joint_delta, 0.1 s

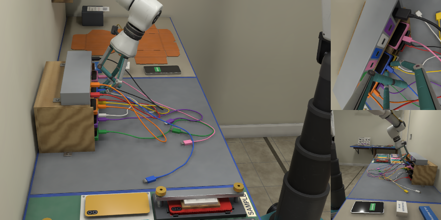R joints 81 56 -97 90 -124 60 70, 656 -353 982, 46 -19 -87, -79 36 -50, 51, tips 0 53 154, 19 12 198, -17 12 198. Torso joints 518. Base. Camera 1068 762 1596, -44 -74 -50, -87 48 5

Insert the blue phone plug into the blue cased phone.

R500500499503497501503501t500500500i499499500m500499500 B500500500
